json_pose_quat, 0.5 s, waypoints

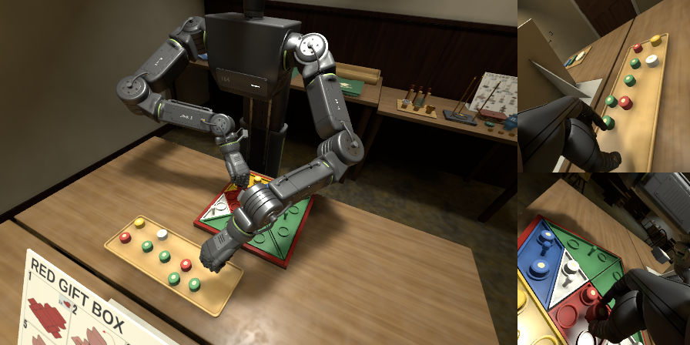R 332 121 77, 0 0 -100, 51 86 0, 13, tips 12 21 104, 12 55 105, 5 38 53, -8 34 48, -18 34 44. L 592 201 69, -1 -1 -100, -77 63 0, 21, tips 13 -16 104, 13 -63 105, 6 -36 62, -8 -34 55, -18 -33 49. Base. Camera 834 388 594, -72 -30 -63, -43 90 7
{"right": {"position": [0.332, 0.121, 0.077], "rotation": [0.002, 0.262, 0.965, 0.001], "gripper": 0.013, "thumb": [0.012, 0.021, 0.104], "index": [0.012, 0.055, 0.105], "middle": [0.005, 0.038, 0.053], "ring": [-0.008, 0.034, 0.048], "little": [-0.018, 0.034, 0.044]}, "left": {"position": [0.592, 0.201, 0.069], "rotation": [0.006, 0.429, -0.903, 0.000], "gripper": 0.021, "thumb": [0.013, -0.016, 0.104], "index": [0.013, -0.063, 0.105], "middle": [0.006, -0.036, 0.062], "ring": [-0.008, -0.034, 0.055], "little": [-0.018, -0.033, 0.049]}, "base": [0.000, 0.000, 0.000]}

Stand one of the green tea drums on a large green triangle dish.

{"right": {"position": [0.308, 0.128, 0.050], "rotation": [-0.001, 0.261, 0.965, 0.000], "gripper": 0.000, "thumb": [0.013, 0.034, 0.101], "index": [0.015, 0.043, 0.102], "little": [-0.018, 0.034, 0.043]}, "left": {"position": [0.647, 0.168, 0.047], "rotation": [-0.002, 0.442, -0.897, 0.001], "index": [0.013, -0.062, 0.105], "little": [-0.018, -0.033, 0.050]}}
